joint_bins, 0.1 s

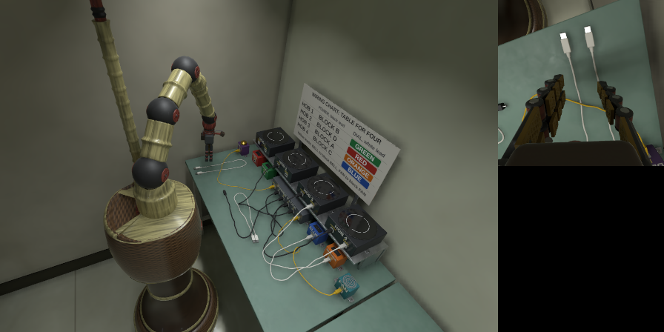R joints -57 39 17 95 5 30 -119, 335 500 125, -5 0 -100, 13 99 -1, 50. Torso joints 377. Base. Camera 124 -779 1164, 27 71 -65, 95 -30 7

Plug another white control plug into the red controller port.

123 132 129 125 127 126 118 97 128 128 128 128
